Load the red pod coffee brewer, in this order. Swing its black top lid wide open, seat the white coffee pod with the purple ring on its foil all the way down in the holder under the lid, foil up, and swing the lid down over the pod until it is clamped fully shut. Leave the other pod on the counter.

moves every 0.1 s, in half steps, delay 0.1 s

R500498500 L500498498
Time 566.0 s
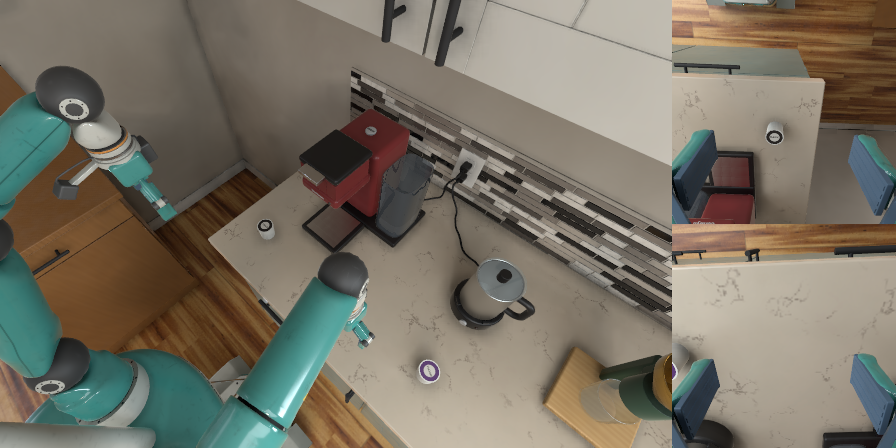C557 R501666297500600500427500569096e464612236 L411625345500600500427500569096e360604312

R500492500 L498492498
R498480498e500482500 L498480500e500484500
R498466498e500464498 L500466500e498466500
R498452500e500458500 L500454498e502458500
R500448500e500460502 L498448498e502460500
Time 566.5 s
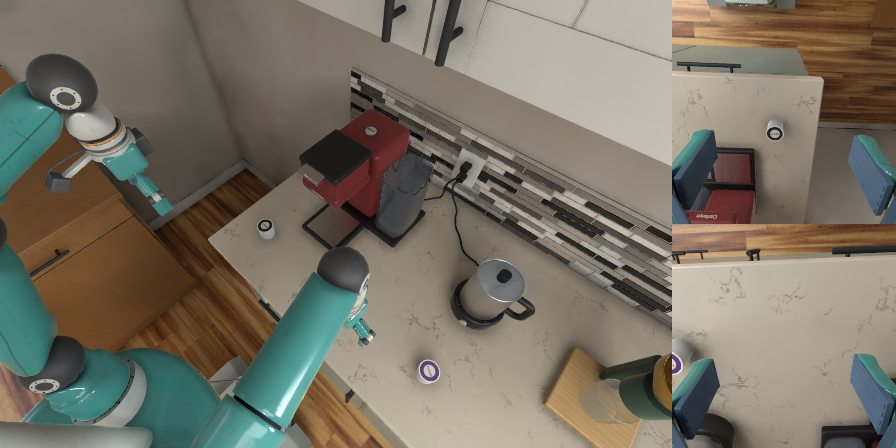C557 R501661297500600500427500569096e464609236 L411619345500600500427500569096e360600312

R500448500e500458500 L500448500e500458500
R498454498e500456500 L500452500e498456500
R498456498e500456498 L498454500e498456500
R500454498e500458500 L498454500e498456500
R500458500e500458500 L500458498e498458500
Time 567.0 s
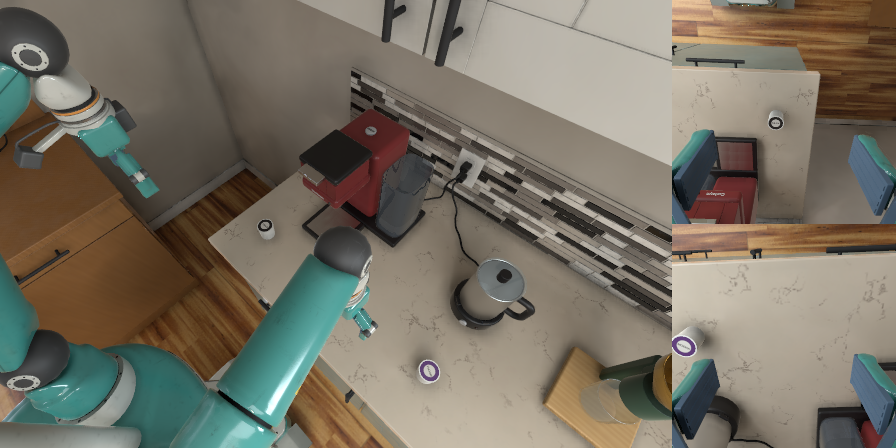C557 R501646297500600500427500569096e464594237 L411605345500600500427500569096e361586312

R500472500e502462498 L500470498e492460498
hold
R498496498
hold
R500494500
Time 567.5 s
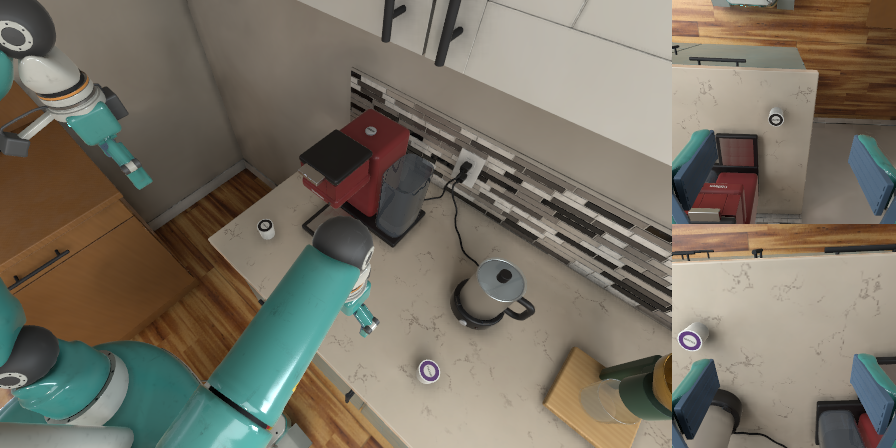C557 R501643297500600500427500569096e464589236 L411601345500600500427500569096e360581312

hold
R500498498502502500500 L500496500500498498500
R504502498506512500500 L508500500500492490500
R508506496510522500500 L516506501501486482500
R510510492514528501500 L520510501499482478500
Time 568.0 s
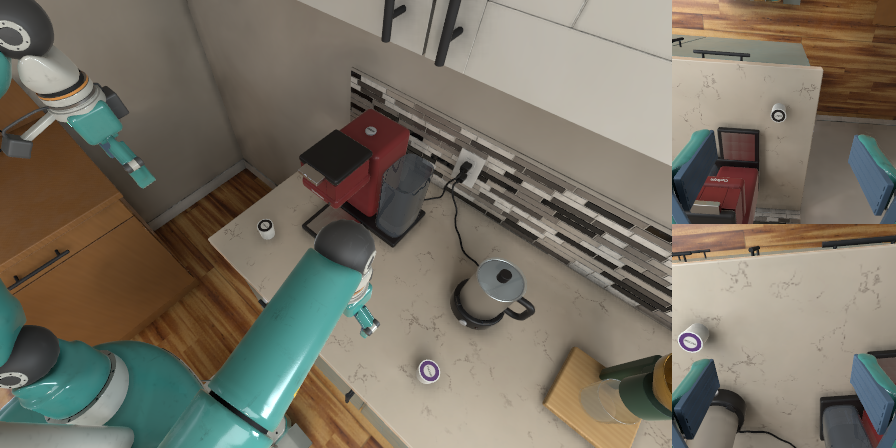C557 R502644297500600503432498573096e464589235 L413602346505600500425504566096e359581312

R511512489516530501500 L524510501497480474500
R514512491516534501500 L528510501497474472500
R516514491518540503500 L530512503493468470500
R517518489522546503500 L534514504488464465500
R521520487522552505500 L538516502484458461500
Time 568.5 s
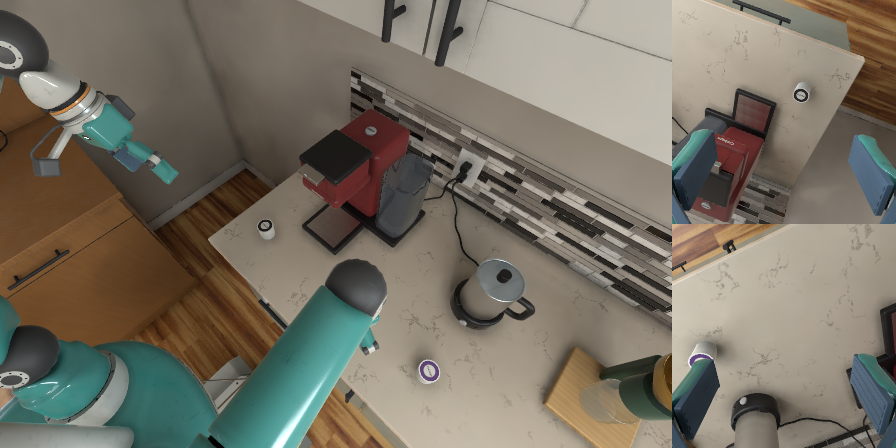C557 R506648295501598519460483590096e464587227 L421606347531595500415527544096e349579310

R523520487524558509500 L542520502478452459500
R525524487528562509500 L546522506472446457500
R527528485531568511500 L550522506466440454500
R529528483533574514500 L552524505460436452481
R531528480535578518500 L554524505456434452500
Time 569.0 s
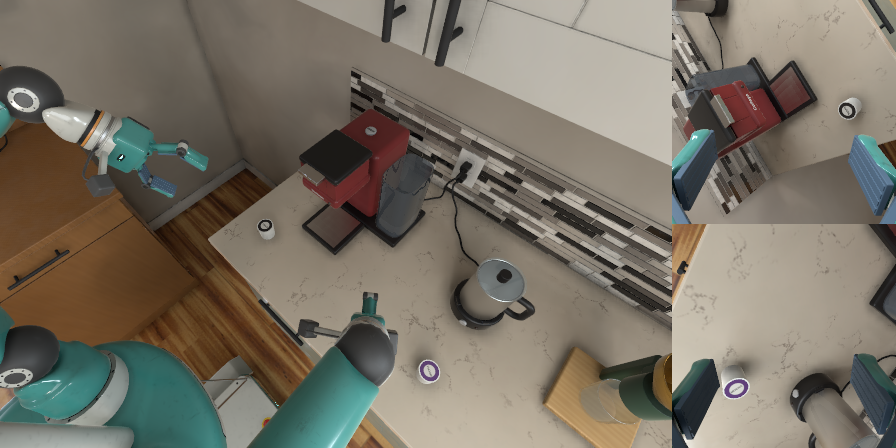C557 R514656292510591540520458589096e463585216 L434613348566575504425566489096e338579306

R533530480537580518494 L556526507452432452460
R533532480539582520500 L557528509448434453465
R533532480539580520490 L555526509448436454460
R533530482539576520500 L550526508452442458469
R533530482539572520495 L550524504456448460465
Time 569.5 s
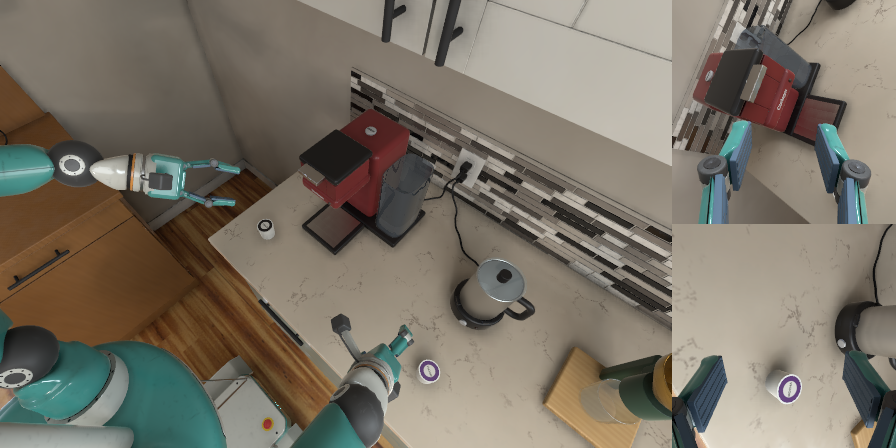C557 R524666286534576556582447522086e462585209 L450622351586545526491562422035e337579306

R531528482539568518500 L546524506458450462500
R531528480539566516497 L544524506462452466479
R531528478537562516500 L542520506468454468500
R529528481537556514500 L538518506472458469500
R525524483533550510500 L532514504479464471500
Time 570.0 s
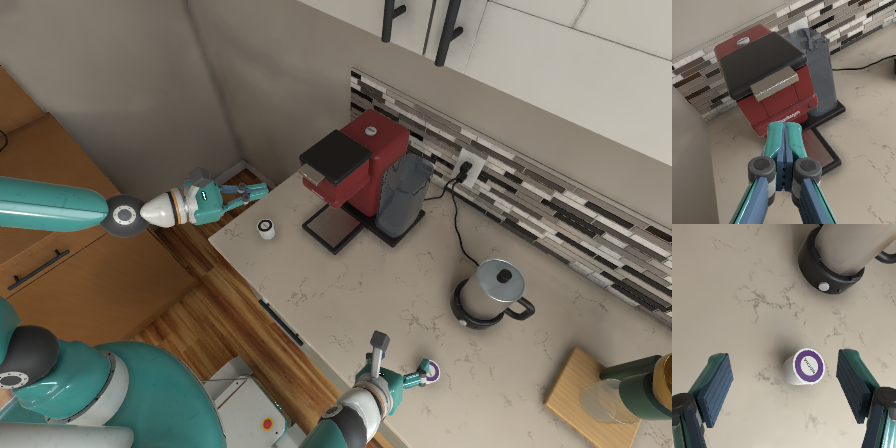C557 R532674282554564554584464459079e466587210 L461628353581531549541531414000e349579309

R521520485530546509500 L528514505485468475500
R519518487528540507500 L524512505487472477500
R517516487526534505497 L522510503489474479500
R517514489522530503500 L520508503493476480500
R514512491520526503500 L518508501495480482500
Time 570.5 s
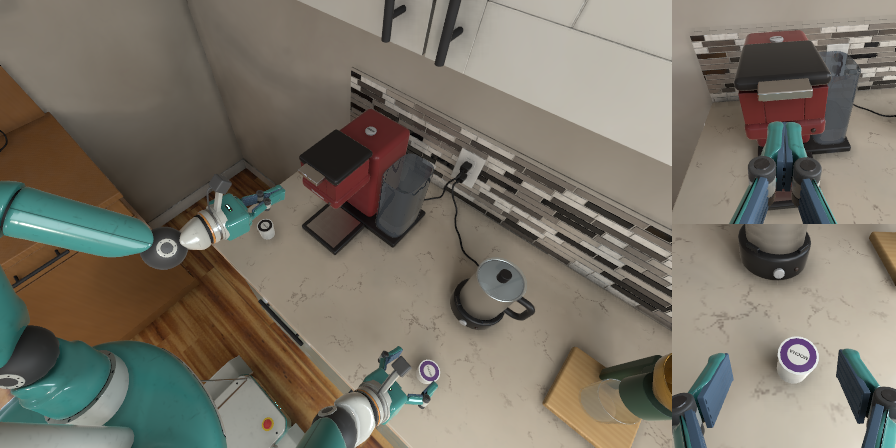C557 R538681278571554546560489421078e473592215 L469633355570520569570505428000e368582311

R512510491518524503500 L510504502497486488500
R510510492516522501500
R506506494510514500500
hold
hold
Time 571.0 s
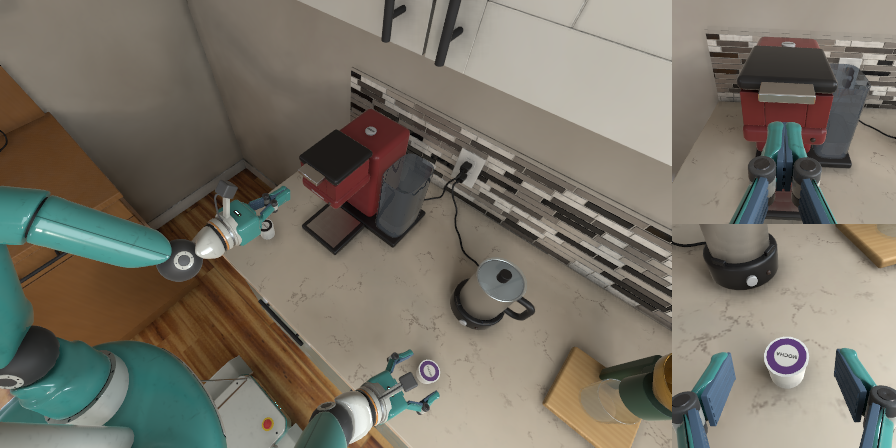C557 R541683276577550540547500412076e476594218 L471633355566517573574500433000e373583310

hold
hold
R498496500
R498494500 L500494500
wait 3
L504504504
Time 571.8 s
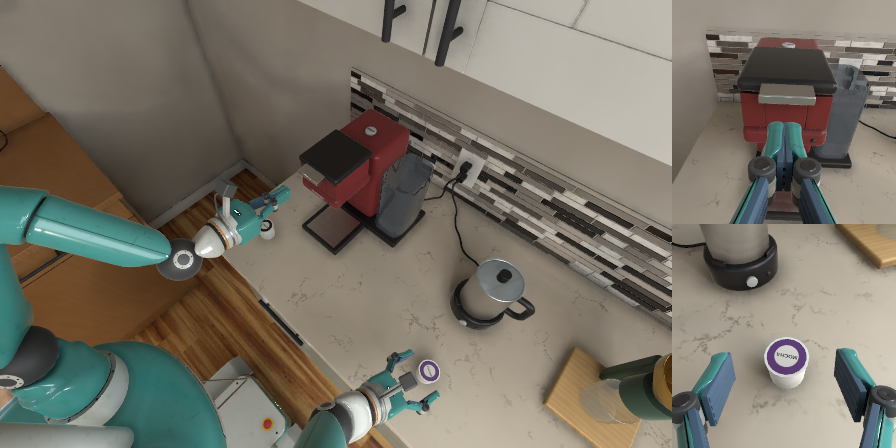C557 R540683276576550540547499412076e476594218 L471633355566517573574500433000e372583310

L513512511
L525522523500502500500
L534528532
L536524536500502500500
L534512532
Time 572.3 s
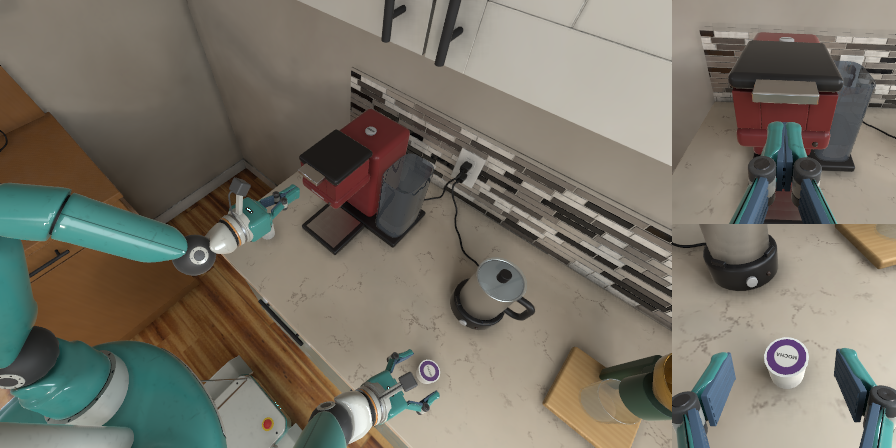C557 R540683276577550540547499412076e476594218 L476638360567517572574500432000e378586314

L527494527
L519478519
L509456512502500498500
L504436506506500494500
L510420509506500494500
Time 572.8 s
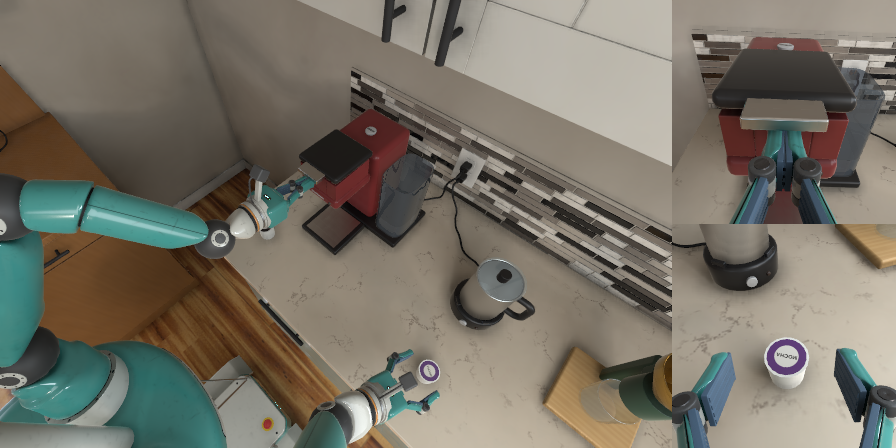C557 R540683276576550540547499412076e476594218 L483634367567516572573500432000e381588316

L517414517508500494500
L525416525508500492500
L534420532508500492500
L540428542510500492500
L546440548510500492500
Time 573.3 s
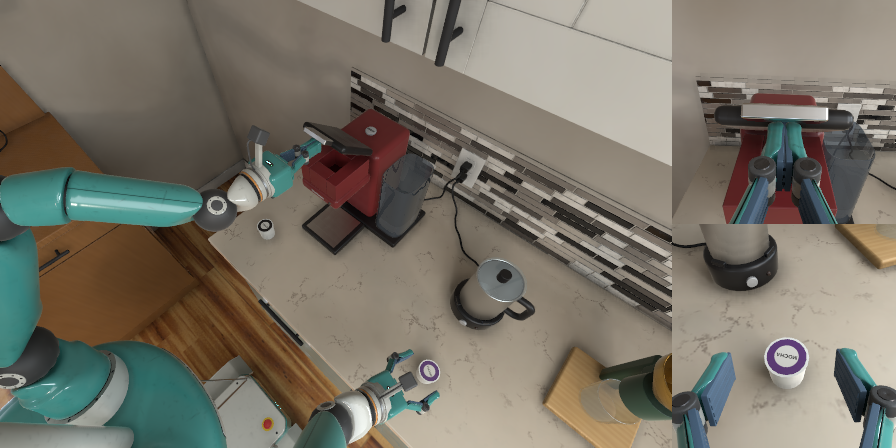C557 R540683276577550540547499412076e476594218 L489612374568507573573500432000e383589316

L551450554509500490500
L555460555509500490500
L551472554508500492500
L544482546508500494500
L530490533506500496500
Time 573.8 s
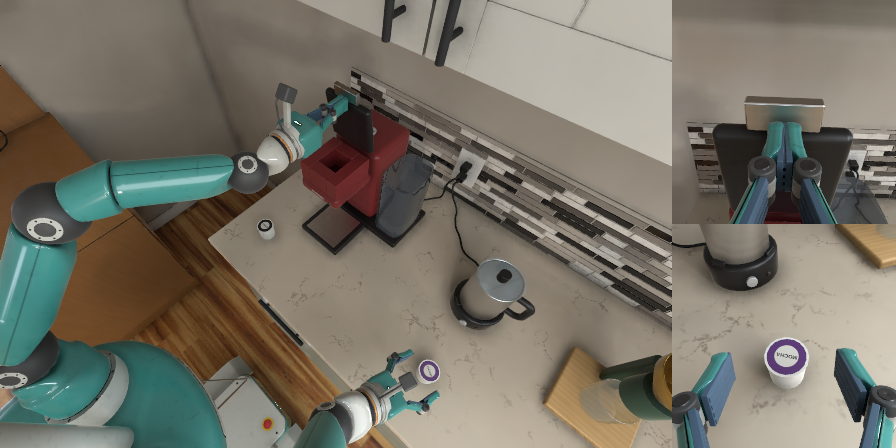C557 R540683276577550540547499412076e476594218 L503602389568496573573500432000e398602321

L515492517504500496500
L504494506
L500496502
hold
L500498500
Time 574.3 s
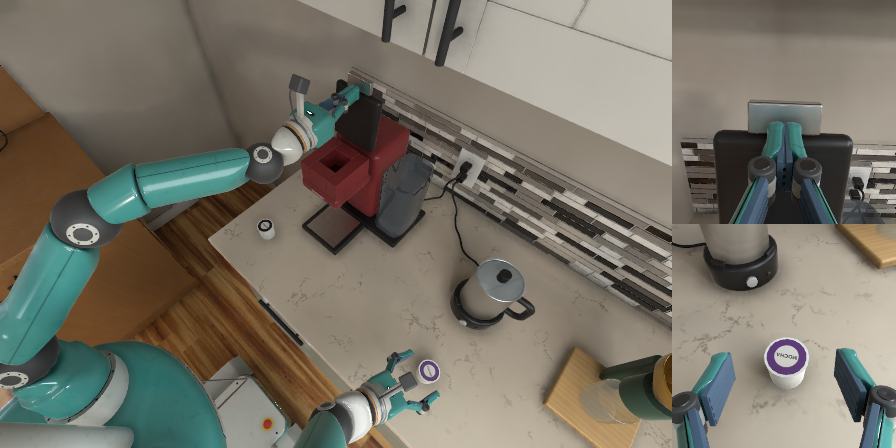C557 R540683276577550540547499412076e476594218 L507601393568493573573500432000e401605322

R500498500500500500496 L498500498500500500503
R506504502 L492500490
R512514503500500500492 L479498481500500500525
R518524505 L458498470
R524528507502500500497 L438502469498502502536
R522528509 L423504488496506504500
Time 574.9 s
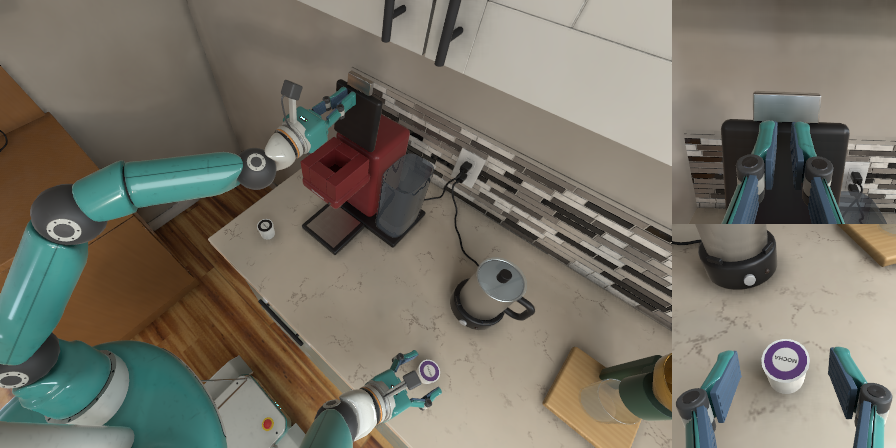C557 R543686277576550540547499412068e479597220 L502602389568493573573500432017e395599321

R518524507500500500500 L414504508494506504526
R510516506 L411504522494508506500
R506508504500500500478 L411506526494508508527
L409506526494508506500
L409504526494508506519
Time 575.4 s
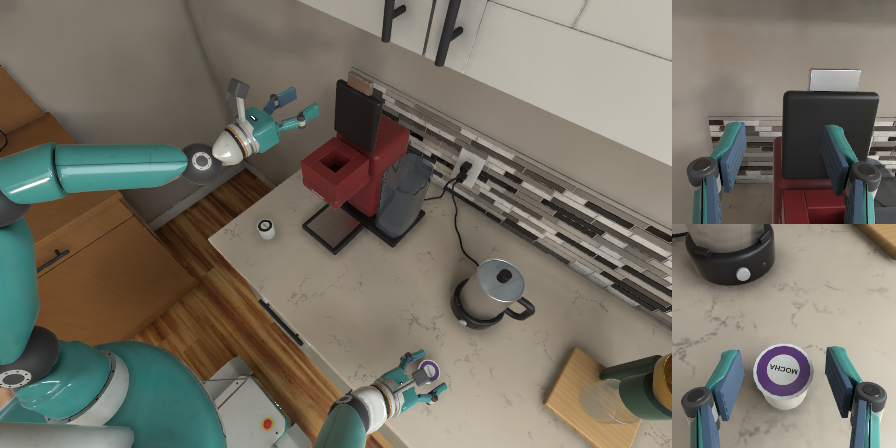C557 R548693280576550541547500412055e484602223 L477604391574500568568500426068e368587321

L413504526494508506500
L421504524494506506500
L441504519496504504500
L463500512498504502500
L482500505498502502500
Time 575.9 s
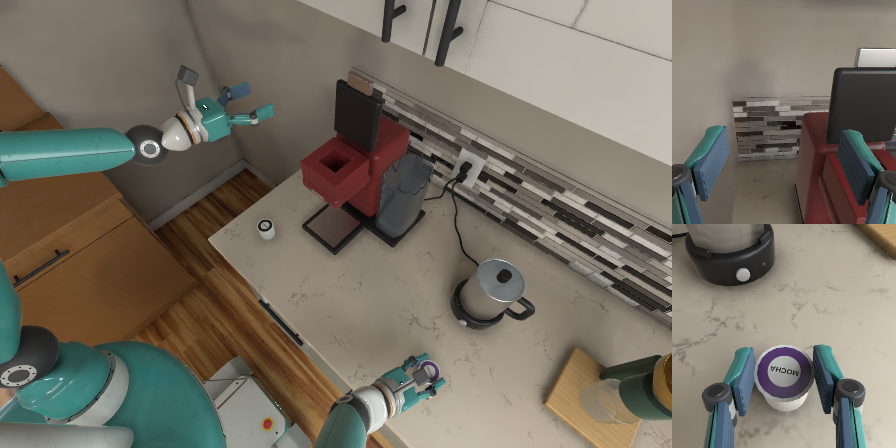C557 R548693279576550541547500412045e484602223 L456606397578506563563500422082e354584320

hold
hold
hold
hold
R500486498
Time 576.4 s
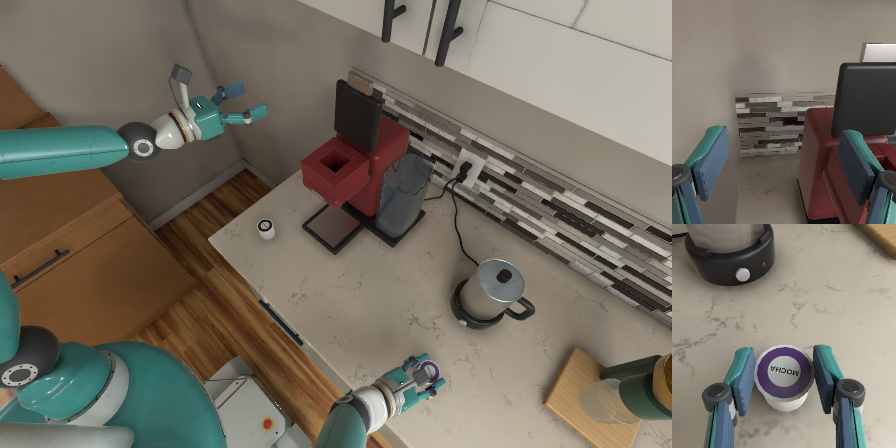C557 R548693279576550541547500412045e484602223 L455606398578507563563500422082e353584320

R498474500
R490456508
R483442519500498500500 L498496500
R470438536500494500500
R456438550500494500500
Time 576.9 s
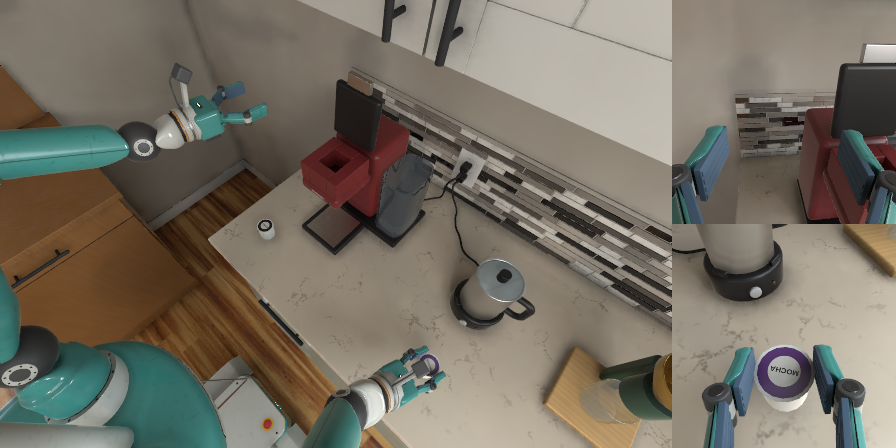C557 R544681284575550542549500413045e477595221 L455606398578507563563500422082e354584320

R451438560500494500500
R447440565500492500500
R445440565500490500500
R445440565500492500500
R445440565500492500500
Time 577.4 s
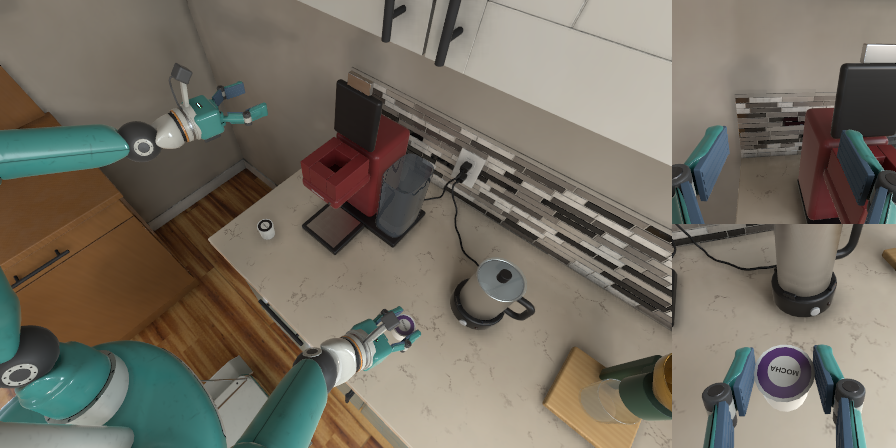C557 R531666299573551547554500416045e468589223 L455606398578507563563500422082e354584320

R445440565500492500500
R445442565500492500500
R447440565502490500500
R447440565502490500500
R445440565500492500500
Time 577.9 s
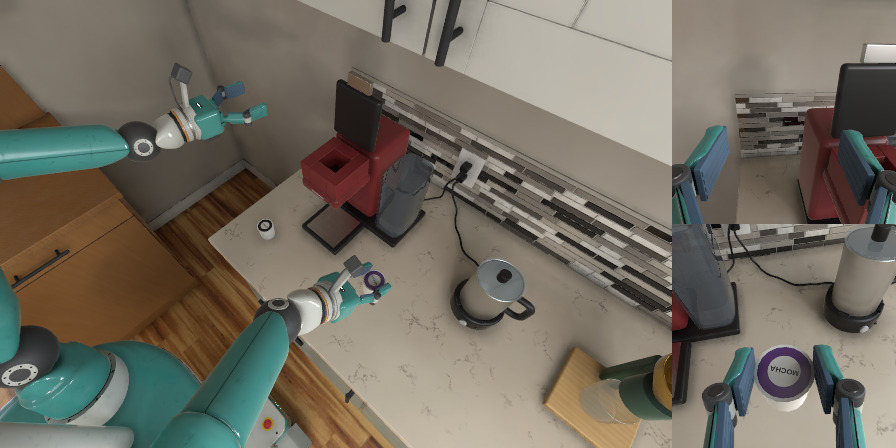C557 R515651318569550553561500421045e460584227 L455606398578507563563500422082e354584320

R445440565500492500500
R445440565500492500500
R445442565500492500500
R445440565502492500500
R447442565500490500500
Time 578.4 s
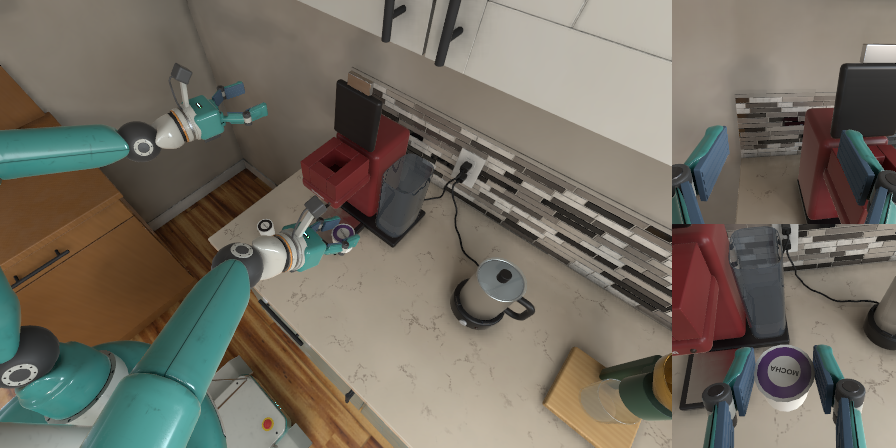C557 R500635336564551557566500425045e453583234 L455606398578507563563500422082e354584320

R453442566500490498500
R469448572502488498500
R490456579502484500500
R508466584500484500500
R520476585500484500500
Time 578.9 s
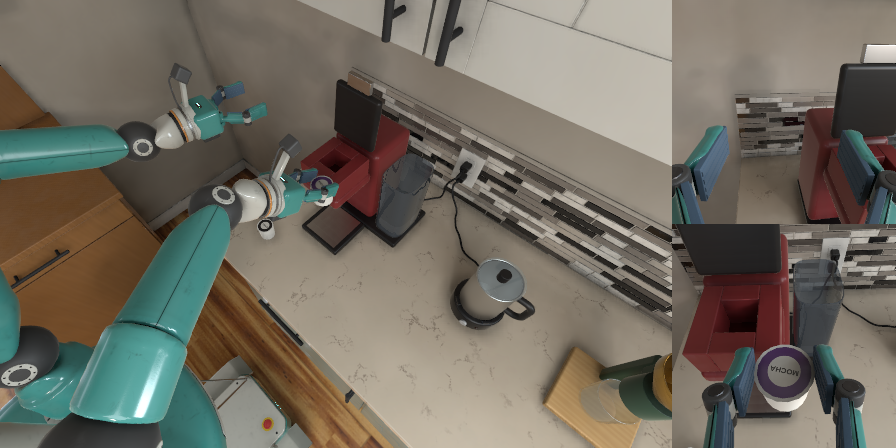C557 R492620358557551565576500435045e449587249 L455606398578507563563500422082e353584320

R522488579502488500500
R520496573
R515500569
R513502563
R512502545
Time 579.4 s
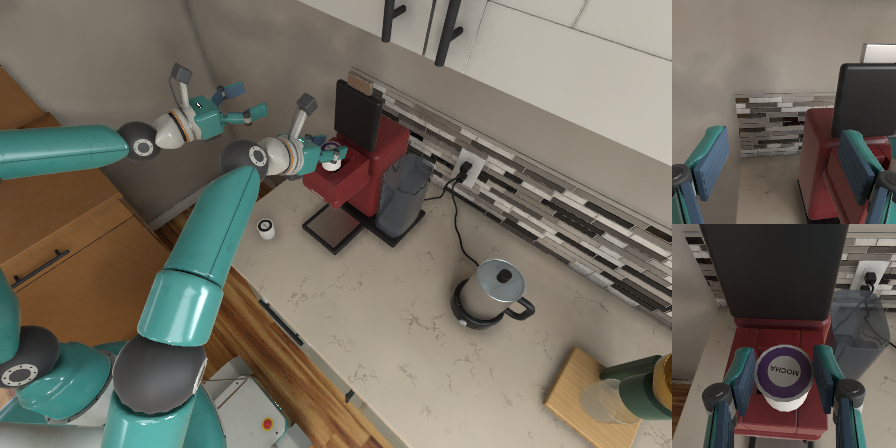C557 R496620379553551568579500439045e449603271 L455606398578507563563500422082e353584320

R507500528
R503496512
hold
hold
hold
hold
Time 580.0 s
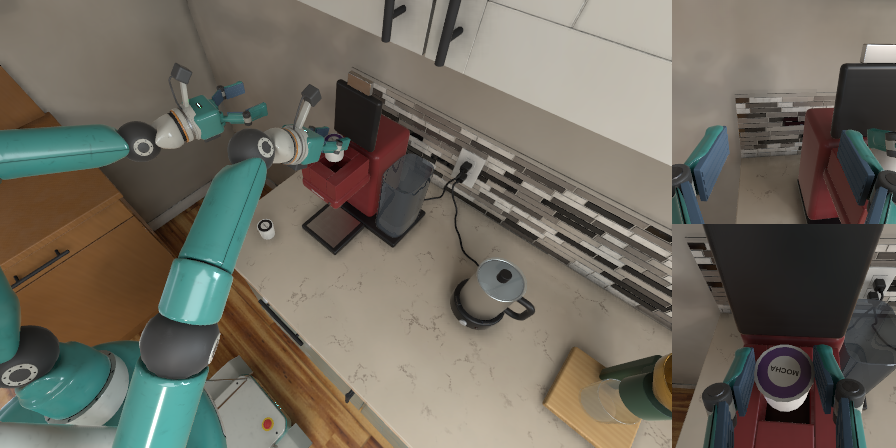C557 R497620383553550568579500439045e448609276 L455606398578507563563500422082e354584320

hold
R500504498
R500514498
R500526498
R498534498500498500500
R500536498
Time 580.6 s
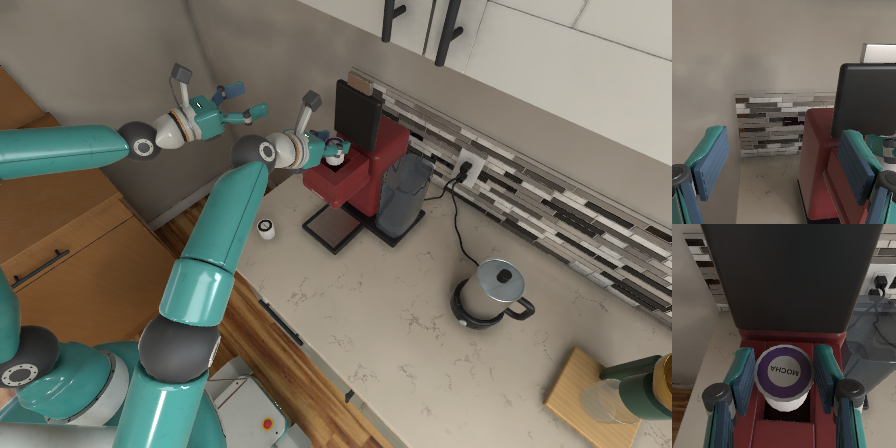C557 R497625383553550568579500439045e450607274 L455606398578507563563500422082e354584320

R500532498
R498522498
R498510498
hold
hold
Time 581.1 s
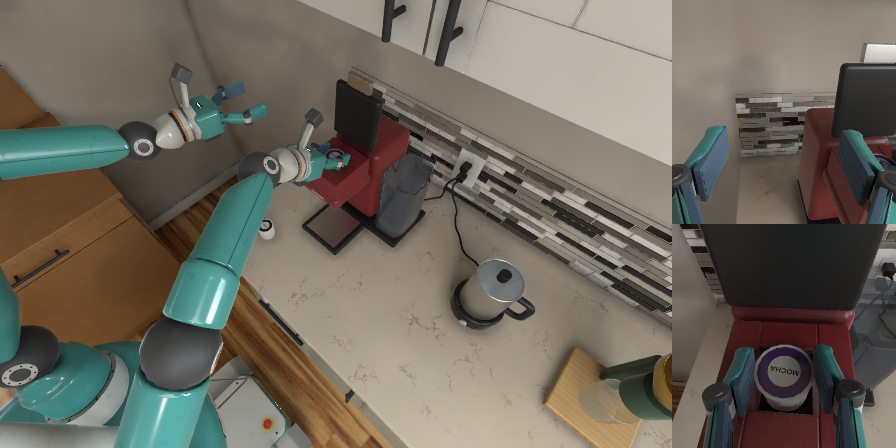C557 R497632383552550569579500439045e451606273 L455606398578507563563500422082e354584320

hold
R498498500500500500511
hold
hold
hold
hold
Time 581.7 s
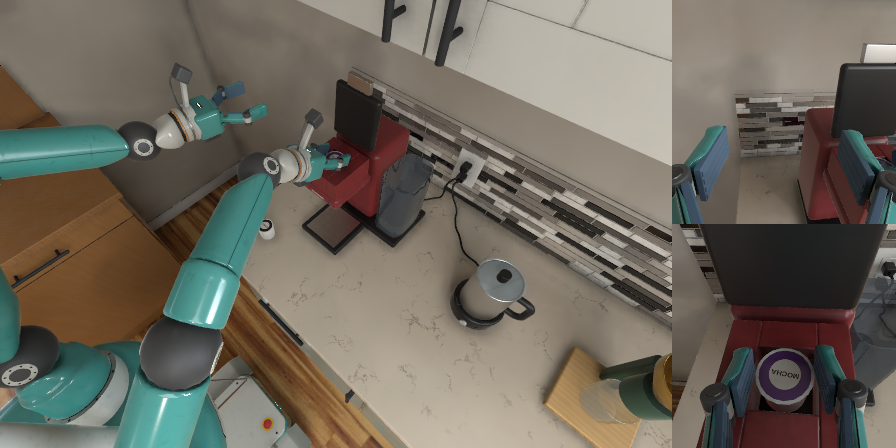C557 R497632383552550569579500439056e451606273 L455606398578507563563500422082e354584320

hold
R500490498500500500511
R500482498
R501472486500502500512 L506496496
R506464466 L518496491500498500500
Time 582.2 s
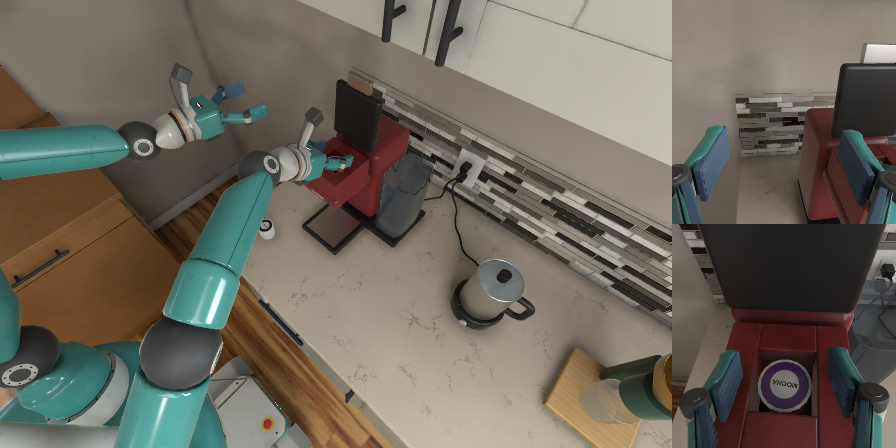C557 R497631383552550569579500439067e451606273 L455606398578507563563500422082e354584320

R513464439500502500508 L537494484500496500500
R522474415 L559492475500494500500
R525482401500502500508 L575492468500494500500
R525486397 L581492468502492500500
R523486397498502500508 L581492468502492500500
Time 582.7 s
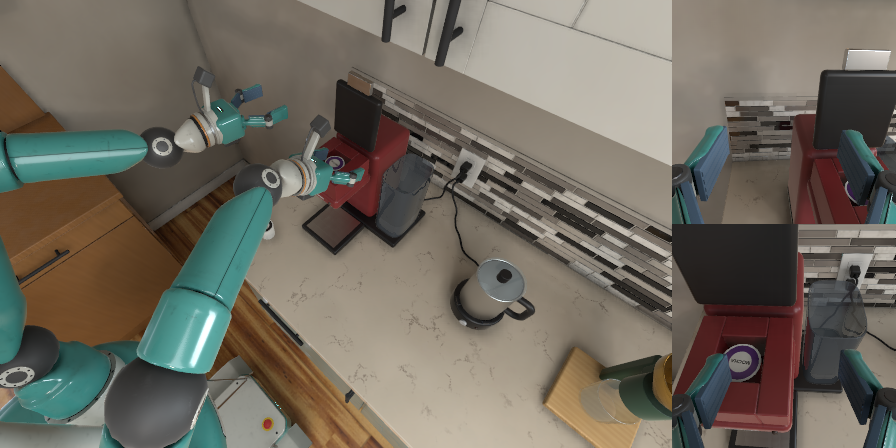C557 R502624365554550568578500438085e454593256 L468605393575507565566500425082e363585321

R525486395498504500500 L581492468500492500500
R525486397500504500506 L581492468500492500500
R523486403 L577492470500492500500
R520488419498502500500 L563494475500494500500
R513492443 L543496482500496498500
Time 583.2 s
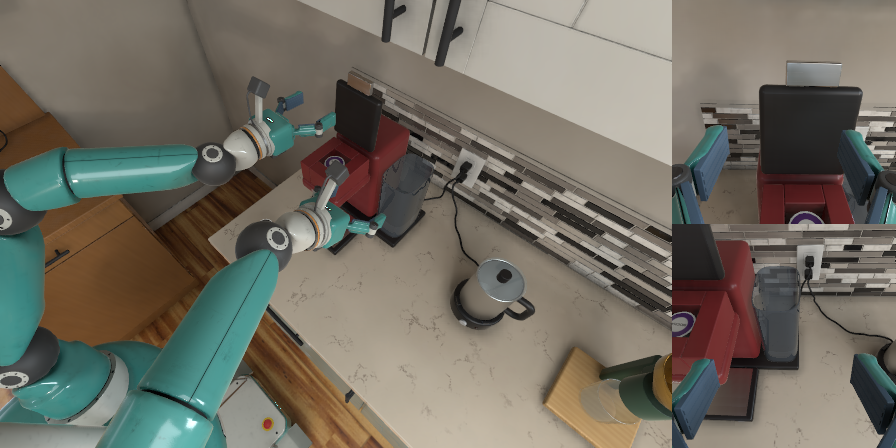C557 R510620335556549567577500436096e455582226 L493604385569508572572500431082e386592318

R507494470 L522496491
L508496496
R498496498500502502500
L498496500
hold
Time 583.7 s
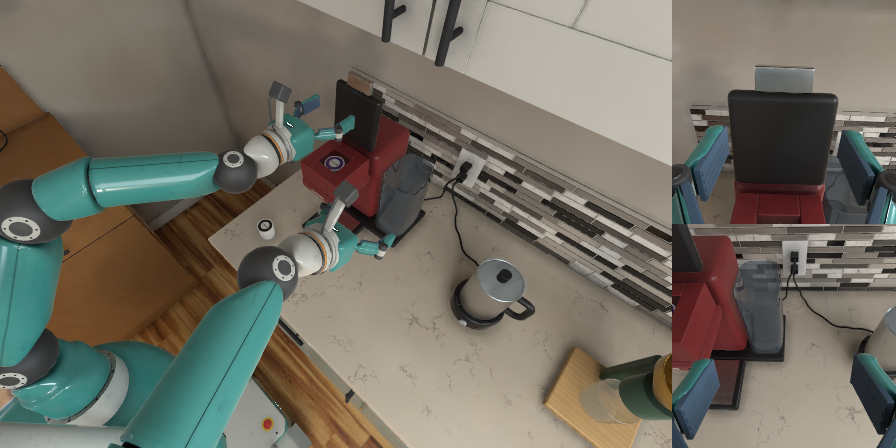C557 R511620329556550566576500435096e454581223 L498603383568507573573500431082e390594318

L502494504502500498500
L508490510506500496500
L519482519512500491497
L530472531517500483497
L538470536517500483495
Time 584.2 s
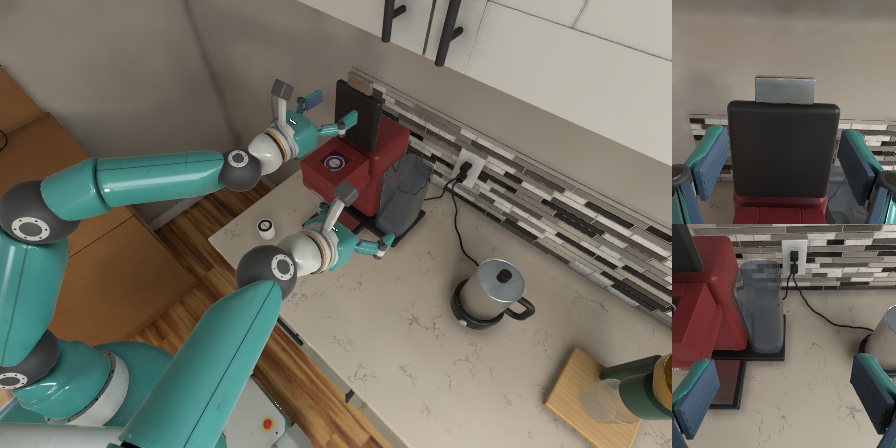C557 R511619329556550566576500435096e454581223 L501601386569499573573500431079e394598320

L538476538513500487500
R500498498 L532482532509500490500
L525488527
L519492523
L515494515
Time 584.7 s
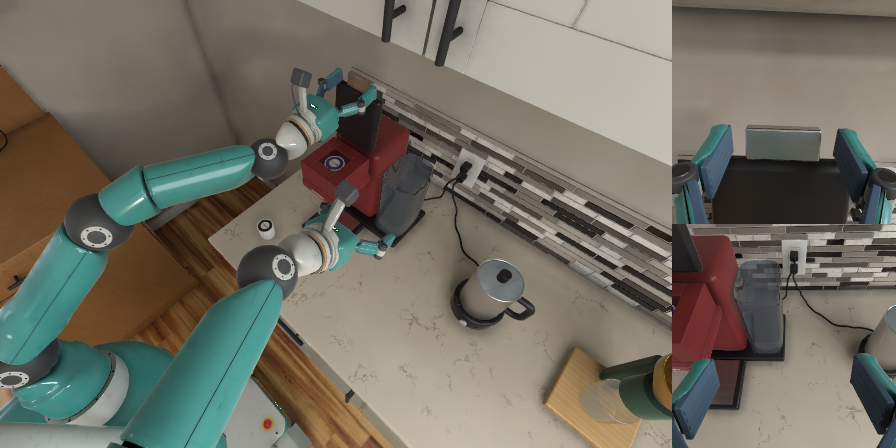C557 R511620329556550566576500435096e454581223 L509596396568486572573500432076e406612323

L508494508
hold
hold
L498496498500500500480
hold
